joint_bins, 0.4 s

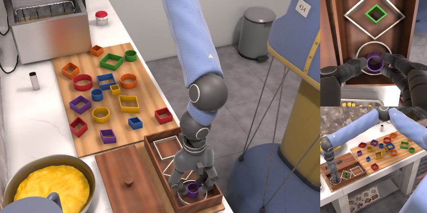R joints 104 -4 -114 82 -67 19 7, 746 221 59, -4 0 -100, -98 18 4, 28, tips 0 -25 177, 15 25 178, -15 25 178. Torso joints 642. Base. Camera 1139 753 958, -35 -66 -67, -88 47 0

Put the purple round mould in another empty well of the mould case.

128 128 126 128 130 128 129 22 128 128 128 128 128 128 128 128 128 128 128 128 128
